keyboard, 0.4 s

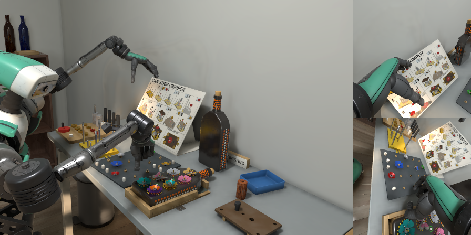R -112 480 953, 1 100 -1, -4 1 100, 23, tips 16 21 106, 17 73 108, 7 44 74, -10 40 66, -21 39 59. L -139 260 1438, 28 93 -23, -92 19 -34, 96, tips 15 12 123, 21 -106 124, 4 -106 125, -13 -107 122, -28 -104 102. Base. Camera 555, 1 30 95, 100 -4 0

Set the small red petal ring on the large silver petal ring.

R> a64 f24 w44 q2
